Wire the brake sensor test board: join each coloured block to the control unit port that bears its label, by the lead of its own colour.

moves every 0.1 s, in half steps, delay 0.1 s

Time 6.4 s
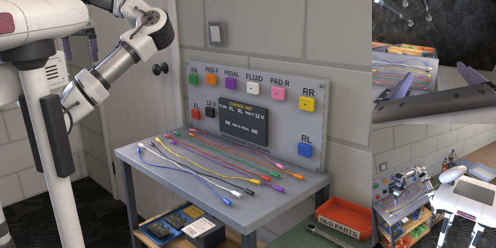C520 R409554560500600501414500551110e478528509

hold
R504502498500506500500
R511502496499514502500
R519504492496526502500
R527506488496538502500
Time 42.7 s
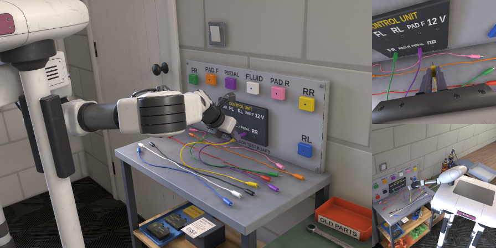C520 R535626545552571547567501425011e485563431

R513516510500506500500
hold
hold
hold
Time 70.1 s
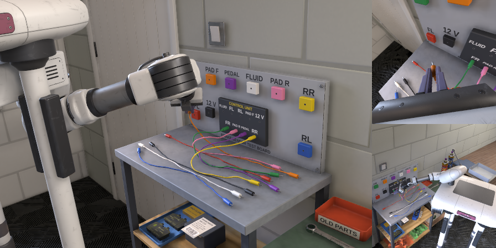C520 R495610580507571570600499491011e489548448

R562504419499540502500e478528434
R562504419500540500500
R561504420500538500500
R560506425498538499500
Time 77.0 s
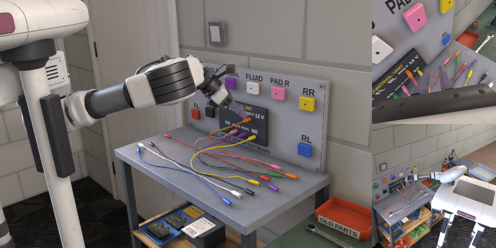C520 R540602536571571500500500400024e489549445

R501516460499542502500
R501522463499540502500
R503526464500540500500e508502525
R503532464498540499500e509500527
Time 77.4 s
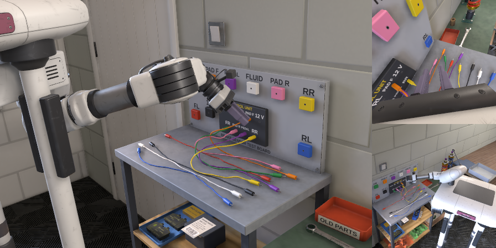C520 R541606528568571480471500404024e490550450

R503540464497540500500e512512527
R505548465499540502500e514528527
R508558468500540500500e516538525
R506566469500540500500e515534530
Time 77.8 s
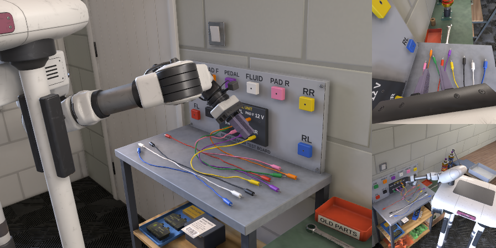C520 R542615520559571461444500417024e493553455

R506572474500538500500e513524536
R507572478500534500500e510514539
R505558484500526500500e508514529
R503540490500516500500
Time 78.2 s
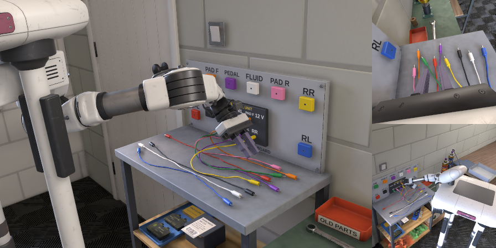C520 R544629515547571447425500434024e495558462

R502520494500508500500
hold
hold
hold
hold
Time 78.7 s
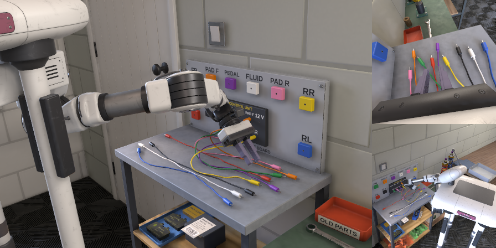C520 R544633514544571444421500438024e496561464

R510506490
R522516482
R532524472
R535528469
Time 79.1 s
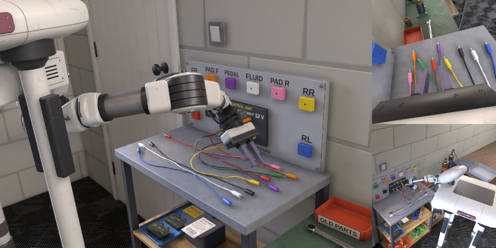C520 R547635512544571444421500438024e496561463

R528530474
R521530483500498500500
R511528493
R504524495
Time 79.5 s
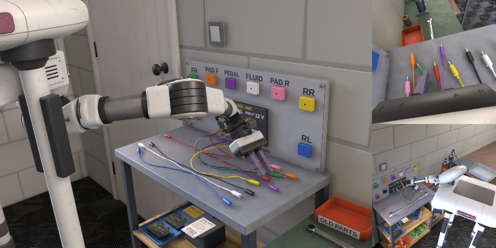C520 R552640507544571444422500438024e496565461

R500514500
hold
R500508500
hold
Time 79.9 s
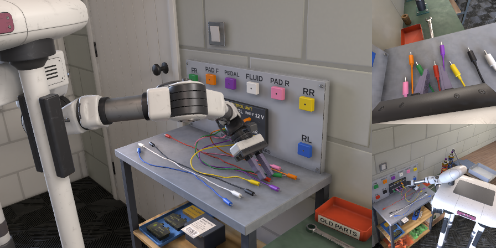C520 R553643507544570444422500438024e496566462

hold
hold
R500506500502500501476
R500504500
hold
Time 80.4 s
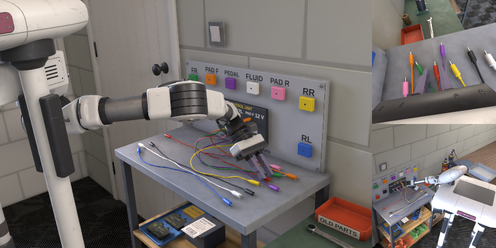C520 R553643507544570444422499438024e496566462

hold
hold
hold
hold
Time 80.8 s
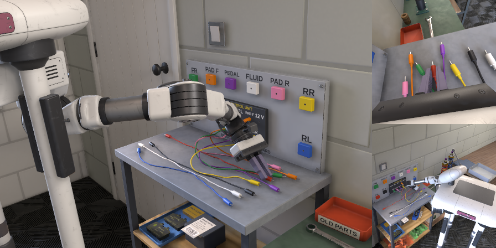C520 R553643507544571444422499438011e496566461

hold
hold
R500484500
R500464500500496500500
R499442502501484498500
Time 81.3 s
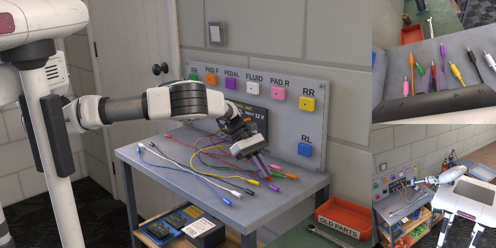C520 R553641507544571445422500437011e496566461

R499430504501474498500
R498424506500466500500
R495426509500462500500
R493430512500462500500
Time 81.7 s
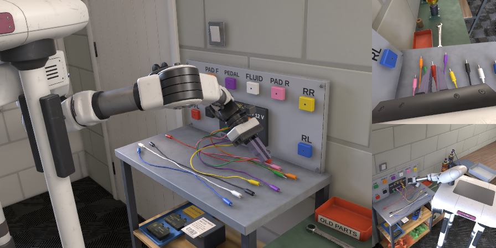C520 R552627508554571455436500423011e493555455

R489436517500462500500e475468454
R483444525500462500500e479488453
R478452531500462500500e481490459
R469462542500462500500e486496469
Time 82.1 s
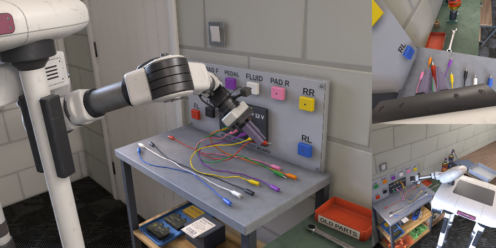C520 R550615511564571469457500410011e488548445

R460474553500460500500e494514475
R452486564500462500500e502518488
R446494572502462501500
R439498580502462501500
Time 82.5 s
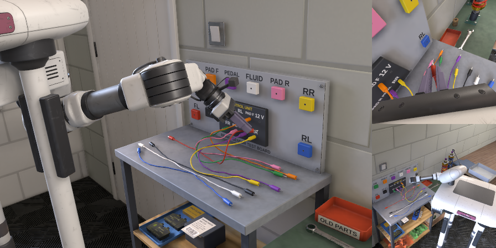C520 R540609524570571490487500401011e486549440

R435502581500460500500
R434504583500460500500
R435504581500462500500
R435502581500462500500
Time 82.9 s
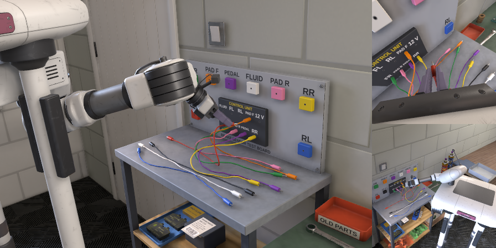C520 R526609540570571510515500401011e488549444

R436504580502462501500e510500529
R453508578502460501500
R475512577500460500500
R504516569500464500500
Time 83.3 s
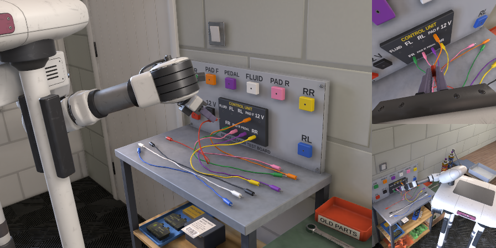C520 R515611557564571529542500409011e491550451

R521520560502468501500
R530516542502476501500
R527512527501482498500
R516506512
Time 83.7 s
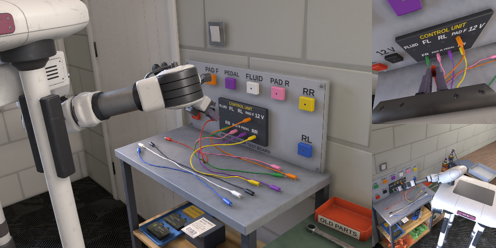C520 R519614568556571542560500420011e493555454

hold
hold
hold
R511500509e501494508
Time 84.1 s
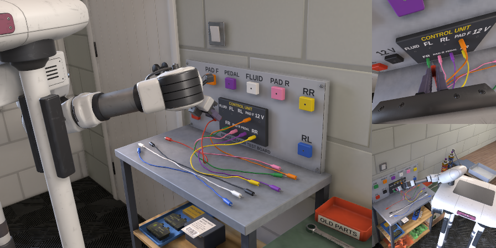C520 R520615569556570544562500421011e493556454

R522498517
R528498525
R530498526
R528500522
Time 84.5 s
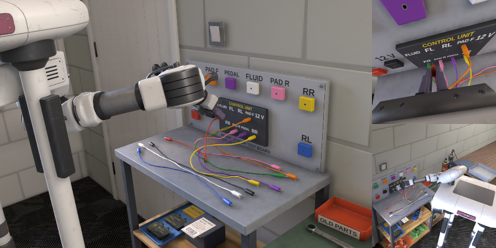C520 R524614573556571544562500421011e494555457

R522500517500498500500
R516500512
R511500509
R509500507
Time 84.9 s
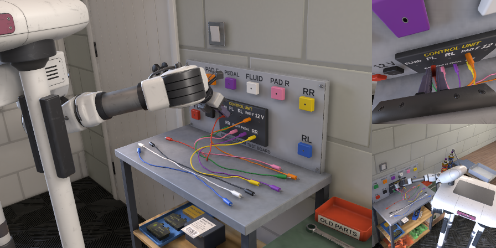C520 R529614576555571544562499422011e495557461

R510498510
R507498508
hold
hold
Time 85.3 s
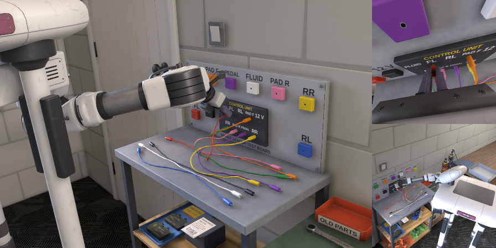C520 R530614578555571543562499422011e495557462

R507498508
R516498512504500498500
R519498515
R520498516
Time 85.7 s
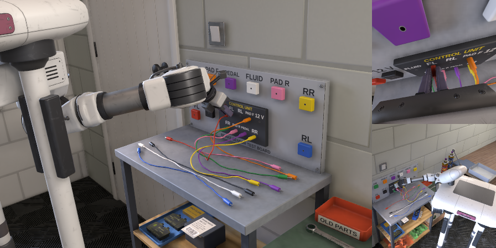C520 R531614578555571543562500422011e495557463

R522498517504500495500
hold
hold
R516498512
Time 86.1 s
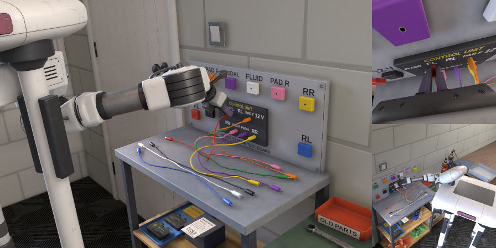C520 R531614578555572543562500421011e495557463

R509498507504500495500
R503498502502500497500
R498498499501500498500
R497498498
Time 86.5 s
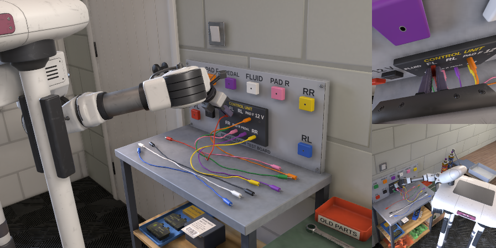C520 R531614578555571543562500422011e495557463

hold
hold
R500498500
hold
hold
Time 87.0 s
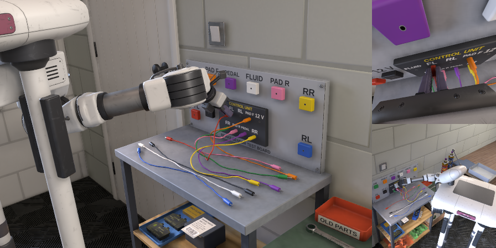C520 R531614578556571544562500421011e495558463

hold
R498498499500500500513
hold
hold
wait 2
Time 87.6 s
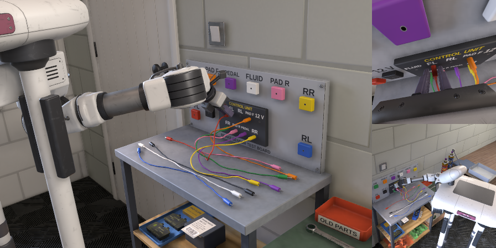C520 R531614578556571544562500422024e495558463

hold
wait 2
R491486493
R481470485
R475452470500504500500
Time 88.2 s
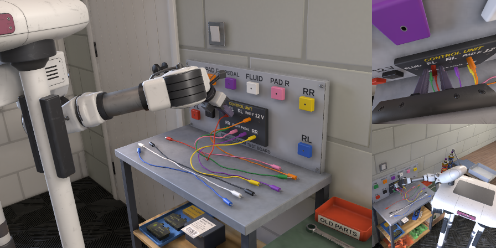C520 R530613578556571544562500421024e495557462

R475446457500512500500
R485458445500524500500
R494476437500534500500
R501490434500538500500
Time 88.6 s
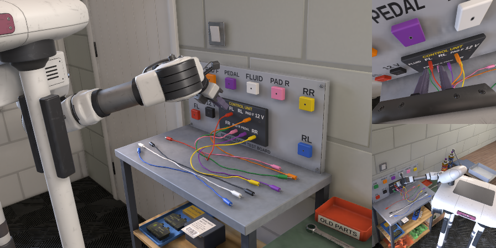C520 R526604569559571539555500416024e492550456

R505496435500538500500e490478487
R505496435500538500500e490482490
R507498434499538502500e497502488
R504498434499538502500e503522487
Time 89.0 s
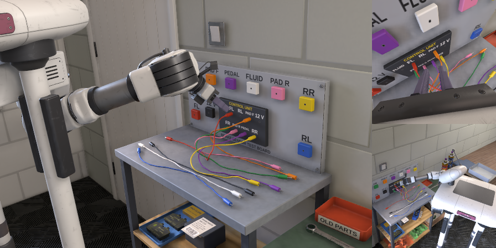C520 R527602557567570524534500406024e490546453

R504498434500540500500e502514488
R504500434498540499500e499502492
R504500434498538499500
R503506436499538502500
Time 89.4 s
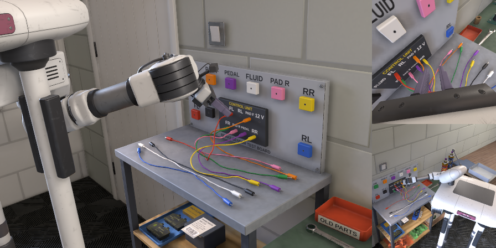C520 R528602542571571502502500400024e490549450

R503512436499538502500
R501518434500538500500e494492495
R501522434498538499500e494488495
R500528436500538500500e497498498
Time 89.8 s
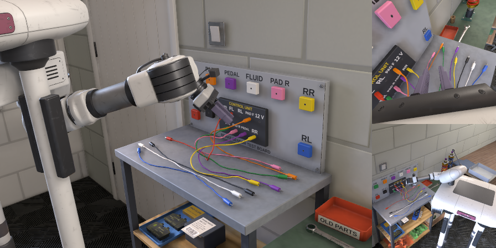C520 R528603530569571485479500402024e489548448

R500536436499538502500e502514494
R500546436499538502500
R499554438500538500500
R499562438500538500500e504520495
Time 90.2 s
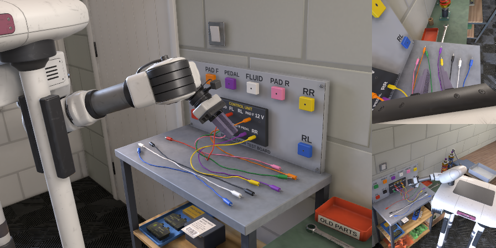C520 R529611514561571465450500414024e489550446

R498568442500536500500e502502501
R497568446500532500500e502500507
R496564453500528500500e505514504
R497550465499522502500
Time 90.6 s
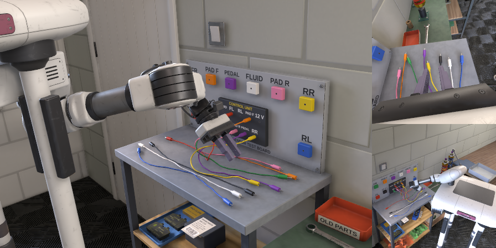C520 R528625502550571450429501429024e490552446

R500534477499514502500
R500516487500508500500
hold
R500500500
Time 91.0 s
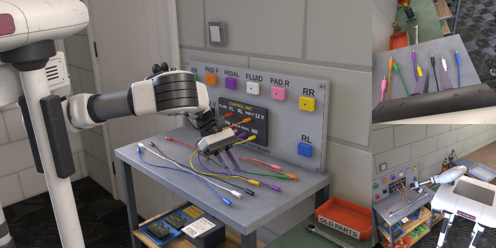C520 R528633496544571444421500438024e491556446

hold
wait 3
R502498501
hold
hold
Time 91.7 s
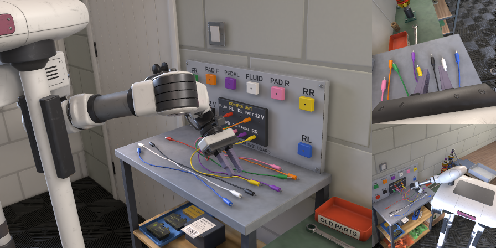C520 R528633496544571444421500438024e491556446

hold
R509508489
R520518478500502500500
R531526468
R533530465500504500500
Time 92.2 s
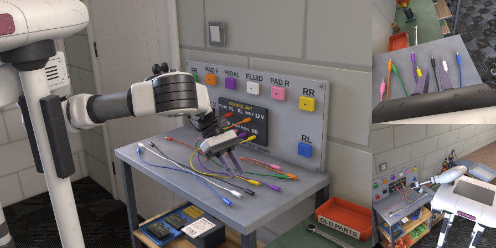C520 R530634494543571444421500439024e490557445

R528532468
R520534478
R512530489
R502524497
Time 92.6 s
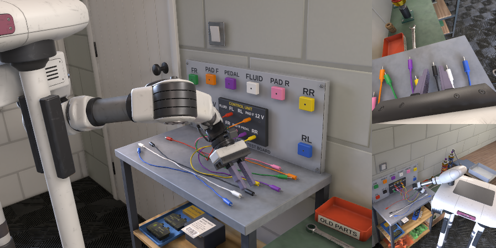C520 R536640489542571443420500440024e490560442

R500514500
hold
hold
R499504502502500501476
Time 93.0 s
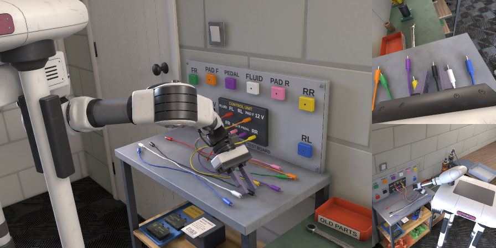C520 R537643488543570443420500440024e490562442

hold
R498504503
hold
hold
hold
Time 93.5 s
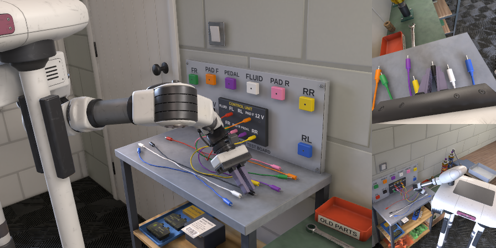C520 R537643488543571443420501440011e490562442

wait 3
R499486502
R500464503499496502500
R503440505500484500500
R505430509500472500500
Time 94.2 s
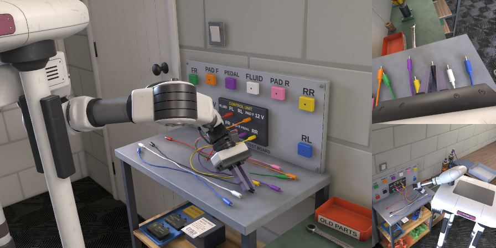C520 R537640488543571444420500440011e490560442

R506426512500466500500
R506428518500462500500
R505432519500460500500e468474457
R505436522500460500500e471490454
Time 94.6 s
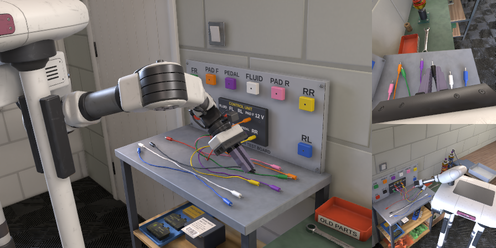C520 R538626491554571455436500423011e484548436

R502448527500462500500e476498460
R501456534501460498500e479510463
R499466540501460498500e484512469
R498472544500460500500
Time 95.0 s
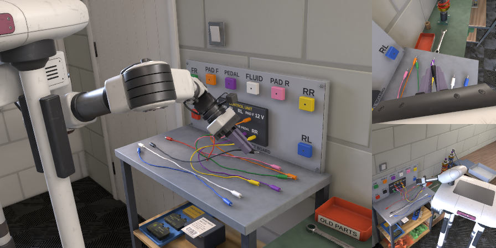C520 R538614497565571473461500408011e479548428

R493482551500460500500
R492492555500460500500
R491498559500460500500
R489502563500460500500
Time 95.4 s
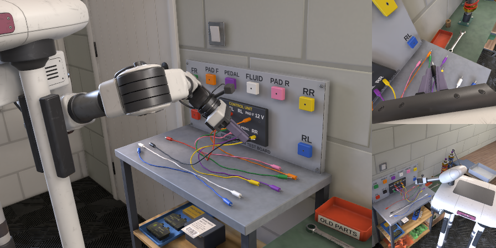C520 R537610507570571492489500401011e477548425

R487502564503460500500
R489502563503460500500
R490504561500462500500
R493506563500460500500
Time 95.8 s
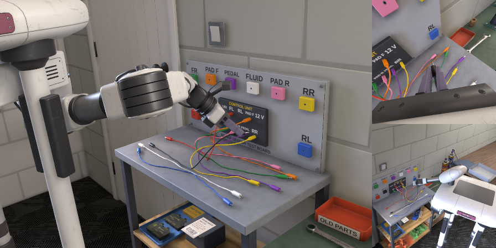C520 R534610520570571513518500402011e477550425

R502510565500460500500e511510512
R511512563502460501500e511510512
R524516560502462501500e516516518
R536518554500466500500e519520521
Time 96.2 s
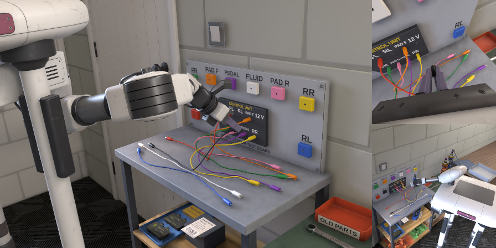C520 R534612533563571532545500411011e480552427

R534518540501476498500e516516518
R526514528501484498500
R513506513500492500500
R505502504
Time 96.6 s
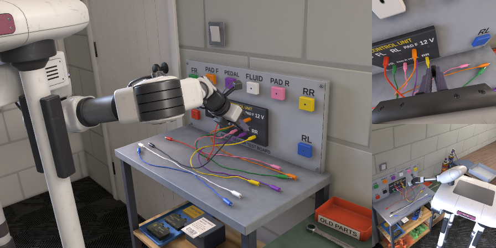C520 R541615543556571543561500421011e483555431

hold
hold
R511498509
R522496517
